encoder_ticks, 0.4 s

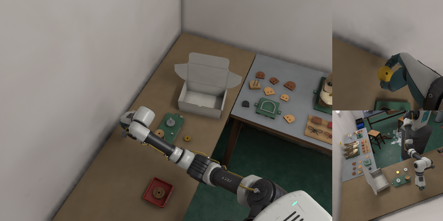R joints 44 23 73 9 -79 15, 621 -450 919, 0 0 -100, 92 -40 0, 47, tips 15 16 124, 23 78 125, 6 78 125, -10 41 57, -22 41 51. Torso joints 325. Base. Camera 204 145 2051, 21 -54 -82, -95 -30 -4
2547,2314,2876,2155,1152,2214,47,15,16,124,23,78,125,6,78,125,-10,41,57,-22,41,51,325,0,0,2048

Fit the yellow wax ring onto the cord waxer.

2463,2483,2966,2453,1150,2033,32,16,30,122,23,70,124,6,71,124,-10,41,57,-21,41,52,325,0,0,2048
